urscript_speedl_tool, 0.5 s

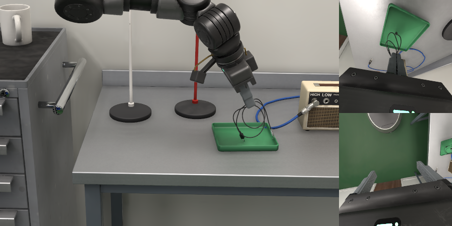R 59 110 729, 0 100 0, 1 0 100, 110. L 186 469 1188, 41 88 24, -23 -15 96, 1. Camera 579, 1 39 92, 100 -1 0

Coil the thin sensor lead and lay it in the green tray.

speedl(in_tool([0.000, 0.000, 0.000, 0.00, 0.00, 0.00]), a=5) # right
rq_move(0) # right
speedl(in_tool([0.040, 0.059, 0.094, 0.00, 0.00, 0.00]), a=5) # left
rq_move(255) # left
